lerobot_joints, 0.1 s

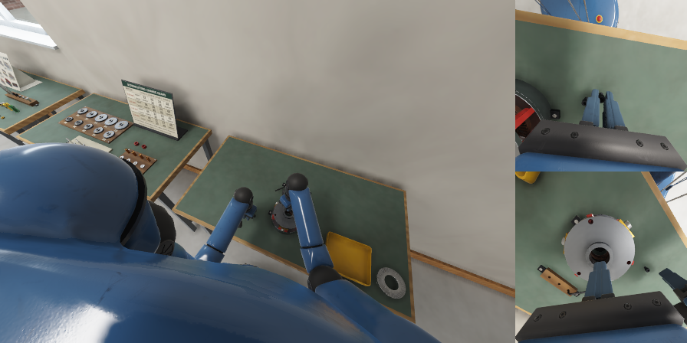R joints -33 15 90 0 -106 -24, 456 28 994, 0 0 -100, -84 54 0, 0. L joints -2 -11 106 0 -95 0, 364 207 911, 0 -1 -100, 3 100 -1, 12. Torso joints 844. Base. Camera 97 31 1759, 53 23 -82, 40 -92 0
{"right_j1.pos": -32.9, "right_j2.pos": 15.4, "right_j3.pos": 90.1, "right_j4.pos": 0.0, "right_j5.pos": -105.8, "right_j6.pos": -24.1, "right_grip.pos": 0, "left_j1.pos": -1.6, "left_j2.pos": -11.3, "left_j3.pos": 106.0, "left_j4.pos": 0.4, "left_j5.pos": -94.9, "left_j6.pos": 0.0, "left_grip.pos": 13, "t1.pos": 844.0, "forward.pos": 0.0, "left.pos": 0.0, "turn_left.pos": 0.0}

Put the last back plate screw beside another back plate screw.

{"right_j1.pos": -32.9, "right_j2.pos": 15.3, "right_j3.pos": 90.2, "right_j4.pos": -0.2, "right_j5.pos": -105.4, "right_j6.pos": -24.3, "right_grip.pos": 0, "left_j1.pos": -1.5, "left_j2.pos": -11.3, "left_j3.pos": 102.4, "left_j4.pos": 0.1, "left_j5.pos": -91.1, "left_j6.pos": -0.3, "left_grip.pos": 0, "t1.pos": 844.0, "forward.pos": 0.1, "left.pos": 0.1, "turn_left.pos": 0.0}
